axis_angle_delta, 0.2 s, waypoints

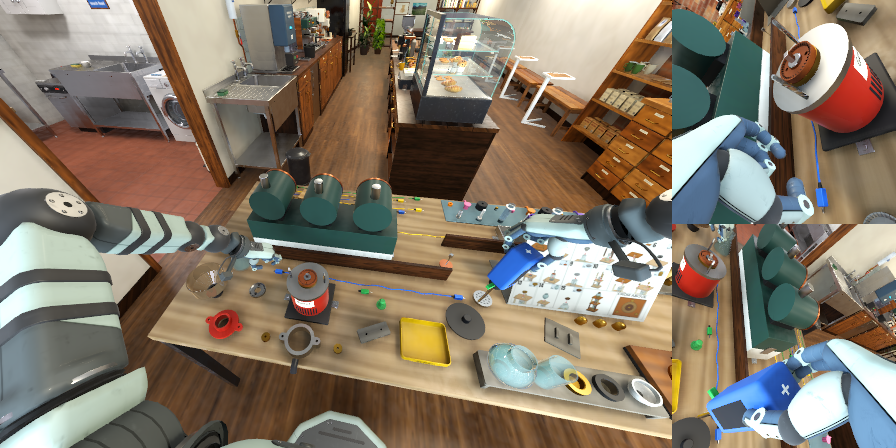R 469 -300 1201, 0 -1 -100, 70 71 0, 35, tips 20 12 104, 19 61 105, 5 58 104, -8 32 49. L 506 302 955, 6 6 -100, -54 84 2, 15, tips 14 -20 90, 14 -59 92, 6 -37 62, -9 -34 55. Base. Head 10 45. Camera 135 14 1564, 69 12 -71, 17 -98 0

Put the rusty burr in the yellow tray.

right position: 0.0 0.0 0.1; gripper: 2.0; thumb: -0.1 3.1 -0.9; index: -0.1 -1.7 -0.5; middle: 0.0 -1.3 -0.5; ring: 0.0 0.0 0.0
left position: -0.3 -3.3 4.5; rotation: -0.15 0.12 0.98 7.6; gripper: 1.5; thumb: 0.0 0.0 0.0; index: 0.0 0.0 0.0; middle: 0.0 0.0 0.0; ring: 0.0 0.0 0.0
base: 0.0 0.0 0.0
